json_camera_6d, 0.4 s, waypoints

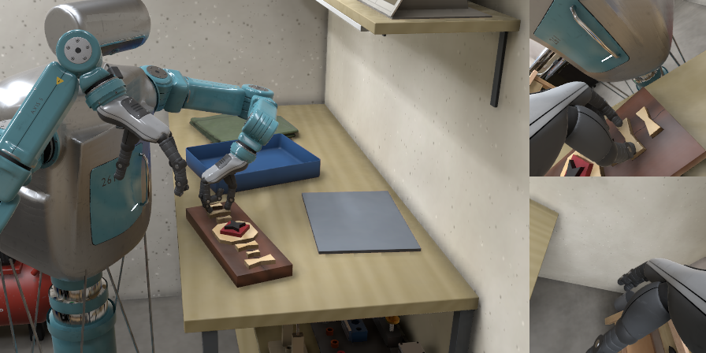R -184 4 1120, -1 92 38, 91 16 -38, 96, tips 15 -12 123, 21 106 124, 4 106 125. L -113 73 1692, 0 92 39, 92 -15 37, 17, tips 15 -24 124, 15 -68 124, 6 -44 74. Base. Camera 1588, 1 -92 -38
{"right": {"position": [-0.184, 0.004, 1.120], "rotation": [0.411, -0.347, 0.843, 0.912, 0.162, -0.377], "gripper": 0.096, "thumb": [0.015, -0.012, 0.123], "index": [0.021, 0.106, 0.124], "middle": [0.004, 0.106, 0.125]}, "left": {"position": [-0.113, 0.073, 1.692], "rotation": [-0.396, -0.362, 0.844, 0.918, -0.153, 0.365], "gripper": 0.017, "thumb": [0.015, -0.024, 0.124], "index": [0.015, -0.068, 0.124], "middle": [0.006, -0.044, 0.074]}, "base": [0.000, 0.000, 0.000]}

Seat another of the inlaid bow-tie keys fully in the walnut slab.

{"right": {"position": [-0.183, 0.004, 1.121], "rotation": [0.411, -0.346, 0.843, 0.912, 0.163, -0.377], "gripper": 0.096, "thumb": [0.015, -0.012, 0.123], "index": [0.021, 0.106, 0.124], "middle": [0.004, 0.106, 0.125]}, "left": {"position": [-0.113, 0.088, 1.703], "rotation": [-0.391, -0.368, 0.843, 0.920, -0.142, 0.365], "gripper": 0.000, "thumb": [0.016, -0.041, 0.120], "index": [0.017, -0.053, 0.121], "middle": [0.006, -0.044, 0.068]}, "base": [0.000, 0.000, 0.000]}
